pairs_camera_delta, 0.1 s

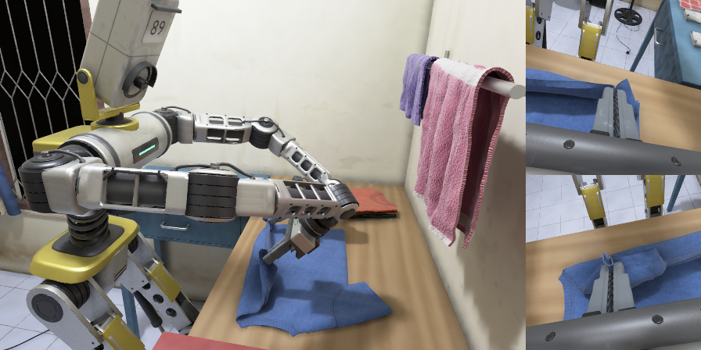R 16 187 818, -69 63 35, 16 -35 92, 3. L 31 136 1092, -84 44 31, 16 -35 92, 3. Base. Camera 563, 1 -93 -36

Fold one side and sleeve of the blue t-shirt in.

R: position x=+0 y=+0 z=+0 grip=-3 | L: position x=+5 y=+2 z=+0 rotation rx=+0.0 ry=+0.0 rz=+0.1 grip=+17 | base forward=+0 left=+0 turn_left=+0.0
